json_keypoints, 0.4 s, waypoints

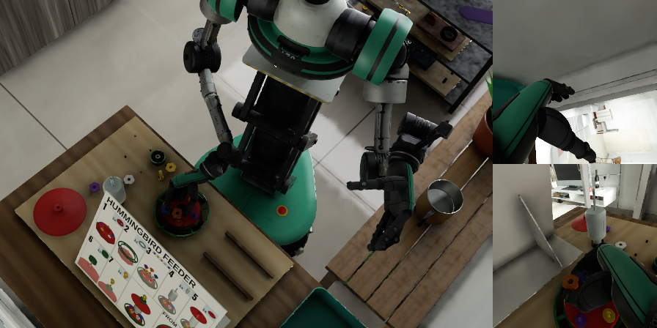R 504 -92 98, 72 19 -67, 26 -97 0, 14, tips 15 26 124, 15 66 125, 7 45 63, -10 42 56, -22 41 51. L 530 323 673, 83 -55 10, -55 -78 31, 96, tips 15 12 123, 21 -106 124, 4 -106 125, -13 -107 122, -28 -104 102. Base. Camera 1011 224 1628, -43 -13 -89, -47 88 10
{"right": {"points": [417.8, -115.4, 178.8, 499.3, -75.8, 98.3, 508.4, -109.0, 98.5], "thumb": [15.2, 25.9, 124.0], "index": [15.3, 65.9, 125.4], "middle": [6.8, 44.8, 62.9], "ring": [-10.5, 42.1, 56.3], "little": [-21.9, 41.5, 50.8]}, "left": {"points": [430.3, 388.5, 660.3, 498.1, 277.8, 690.6, 561.9, 367.9, 655.0], "thumb": [15.0, 12.0, 123.1], "index": [21.1, -105.6, 124.2], "middle": [4.0, -106.2, 125.3], "ring": [-12.6, -106.9, 121.5], "little": [-28.1, -104.4, 102.2]}, "base": [0.0, 0.0, 0.000]}

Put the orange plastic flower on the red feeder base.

{"right": {"points": [426.0, -108.1, 174.0, 508.7, -74.2, 93.3, 514.1, -93.4, 93.3], "thumb": [16.3, 41.1, 120.3], "index": [17.7, 49.5, 120.2], "middle": [6.9, 44.8, 62.9], "ring": [-10.7, 42.3, 56.2], "little": [-21.3, 41.1, 50.9]}, "left": {"points": [429.9, 387.8, 660.7, 497.9, 277.2, 690.9, 561.5, 367.5, 655.5]}, "base": [-0.1, -0.1, 0.001]}
